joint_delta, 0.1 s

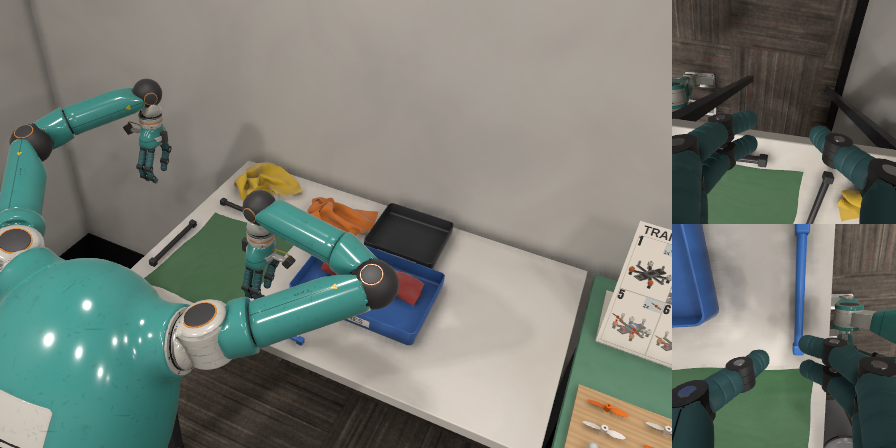R joints 123 86 -67 137 114 -93 -98, 356 -200 99, -1 -1 -100, -100 2 1, 24, tips 0 -21 145, 12 20 146, -12 20 146. L joints 124 69 -73 79 -78 103 43, 590 261 128, -3 0 -100, 100 7 -3, 43, tips 0 30 146, 12 -30 147, -12 -30 147. Torso joints 322. Base. Camera -546 -745 1163, 71 29 -64, 42 -91 5

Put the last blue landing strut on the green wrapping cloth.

R488525502508502505485501t500499500i500501500m500500500 L507448500465489494507494t500494499i500504499m500504500 B500500500
